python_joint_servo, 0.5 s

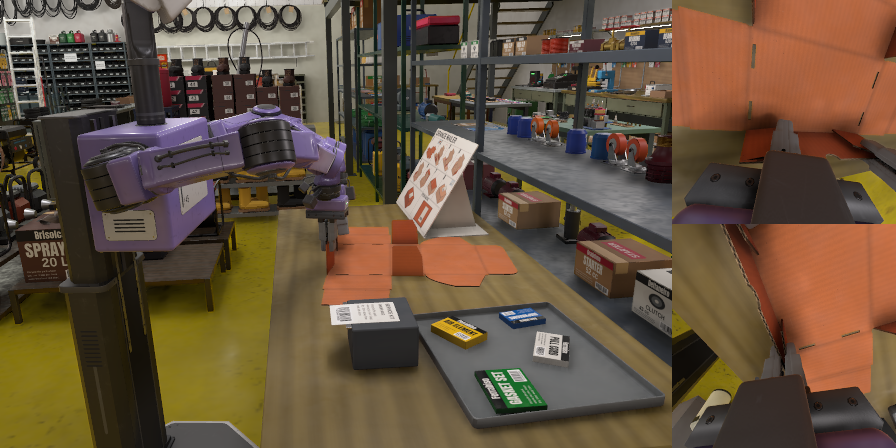R joints 103 9 73 94 -51 -89 28, 429 55 66, 0 1 -100, 98 -19 0, 9. L joints 107 64 65 120 -67 -75 72, 459 203 58, 14 -21 -97, -7 -98 20, 0. Torso joints 681. Base. Camera 527 -1191 486, -6 96 -28, 100 5 -3
right.servo_j([1.804, 0.155, 1.280, 1.642, -0.893, -1.548, 0.495])
right.gripper.move(0.009)
left.servo_j([1.874, 1.119, 1.127, 2.101, -1.164, -1.305, 1.251])
left.gripper.move(0.000)
torso.move(0.681)
base.move(0.000, 0.000, 0.000)

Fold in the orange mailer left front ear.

right.servo_j([1.796, 0.141, 1.263, 1.618, -0.899, -1.541, 0.526])
right.gripper.move(0.004)
left.servo_j([1.935, 1.089, 1.125, 2.046, -1.093, -1.407, 1.270])
